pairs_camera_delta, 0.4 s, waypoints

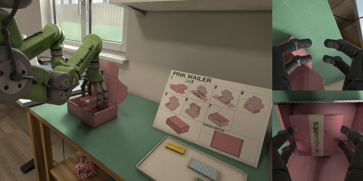R -206 38 776, -7 94 35, -79 -26 56, 93, tips 19 -56 147, 18 53 147, -18 54 147, -18 -56 147. L -403 -41 856, -6 90 43, -36 -42 83, 21, tips 19 19 131, 18 -18 130, -18 -19 130, -18 19 130. Base. Camera 417, 9 -94 -33

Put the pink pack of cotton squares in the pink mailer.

R: position x=-23 y=+69 z=+40 rotation rx=+0.5 ry=+0.3 rz=+0.5 grip=-15 thumb thumb_x=+0 thumb_y=+14 thumb_z=+1 index index_x=+0 index_y=-22 index_z=+0 middle middle_x=+0 middle_y=-21 middle_z=+0 ring ring_x=+0 ring_y=+23 ring_z=+0 | L: position x=+0 y=+0 z=+0 grip=+1 thumb thumb_x=+0 thumb_y=+0 thumb_z=+0 index index_x=+0 index_y=+0 index_z=+0 middle middle_x=+0 middle_y=+0 middle_z=+0 ring ring_x=+0 ring_y=+0 ring_z=+0 | base forward=+0 left=+0 turn_left=+0.0
